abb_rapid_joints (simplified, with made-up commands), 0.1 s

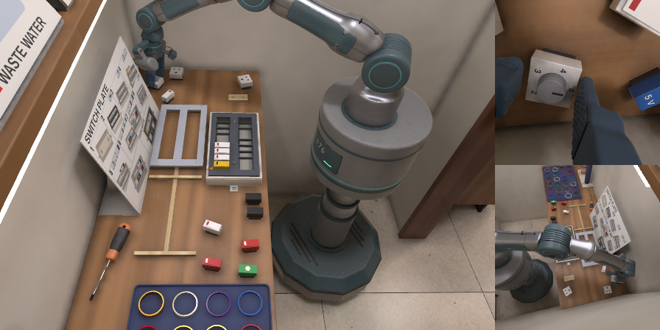R joints 44 64 57 6 51 -2, 595 -514 890, 16 -4 -99, 70 71 8, 52. Torso joints 226. Base. Camera 766 616 1731, -30 -57 -76, -91 42 4
MoveAbsJ [43.8,63.7,57.1,5.8,50.7,-1.9], v10, fine, tool0;
g_MoveTo 51.6;
Set_torso [225.9];
Set_base [0.0,0.0,0.0];

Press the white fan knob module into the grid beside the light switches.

MoveAbsJ [43.8,64.3,56.6,5.8,50.7,-2.0], v40, fine, tool0;
g_MoveTo 11.6;
Set_base [-0.1,-0.1,0.0];
